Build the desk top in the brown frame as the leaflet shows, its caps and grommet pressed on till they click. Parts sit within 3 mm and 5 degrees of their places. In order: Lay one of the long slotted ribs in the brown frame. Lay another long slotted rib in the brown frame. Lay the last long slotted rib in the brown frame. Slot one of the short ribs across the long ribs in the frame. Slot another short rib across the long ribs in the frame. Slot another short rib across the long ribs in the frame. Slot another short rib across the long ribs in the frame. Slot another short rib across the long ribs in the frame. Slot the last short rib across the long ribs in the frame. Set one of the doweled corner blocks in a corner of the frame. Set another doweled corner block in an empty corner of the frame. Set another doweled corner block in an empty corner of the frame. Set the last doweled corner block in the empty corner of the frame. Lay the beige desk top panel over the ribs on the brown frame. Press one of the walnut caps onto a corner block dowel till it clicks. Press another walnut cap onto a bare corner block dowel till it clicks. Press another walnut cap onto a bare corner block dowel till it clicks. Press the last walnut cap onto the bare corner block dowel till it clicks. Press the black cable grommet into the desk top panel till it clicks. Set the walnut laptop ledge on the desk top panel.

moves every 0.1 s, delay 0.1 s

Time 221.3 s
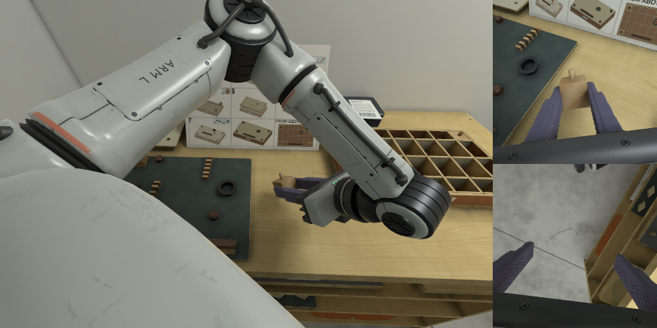C546 R611579218500600500472500596128e606528145 L520601328456559567584500555037e502521320 E541546

L500512501508500505500e522502477
L500516500e512507488
L500517500
L500513500
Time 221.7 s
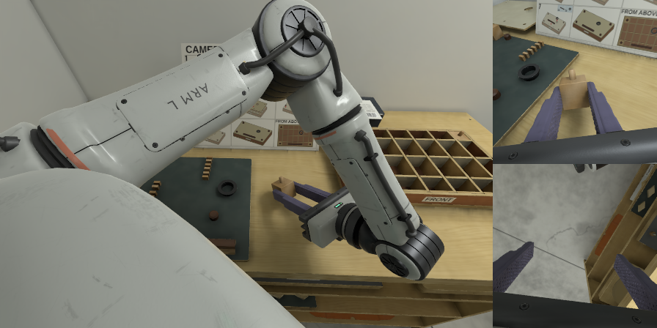C546 R611578218500600500472500596128e606528145 L520606328452548573583500555037e509524313 E541546

L500509500
hold
hold
hold
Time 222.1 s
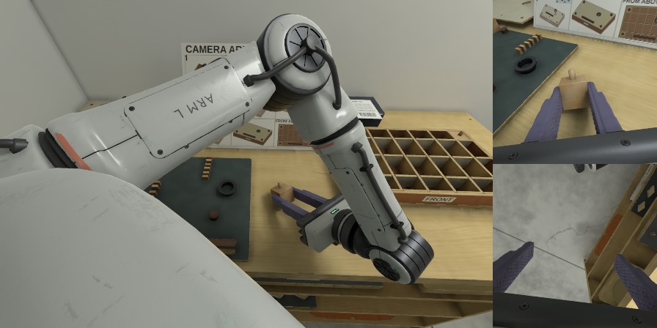C546 R611578218500600500472500596128e606528144 L520609329452549573584500555037e509525313 E541546

L500500500500500500518
hold
hold
hold
hold
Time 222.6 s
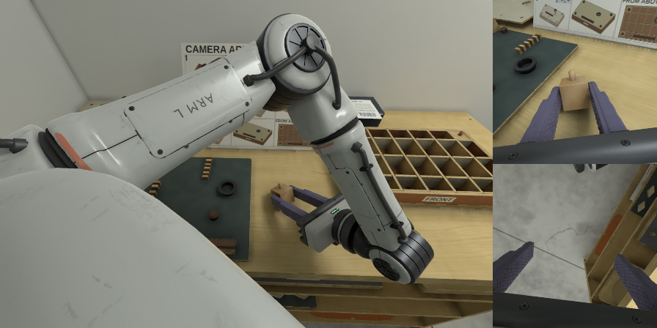C546 R611578218500600500472500596128e606528145 L520609329452549573584500555055e509525313 E541546

hold
L502498496
L507493490
L510489487
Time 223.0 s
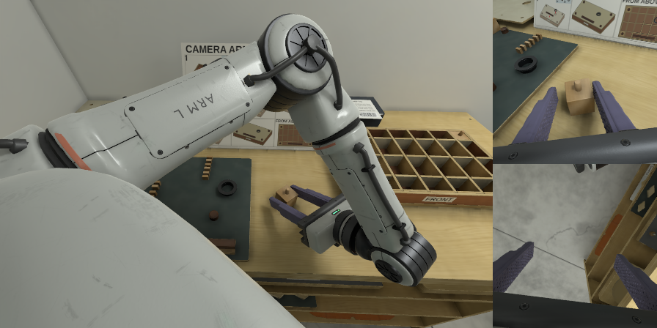C546 R611578218500600500472500596128e606528144 L521608326452549573584500555055e510525312 E541546

L511487486
L508489488496500497500
L504493494488500492500
L500496501482500488500
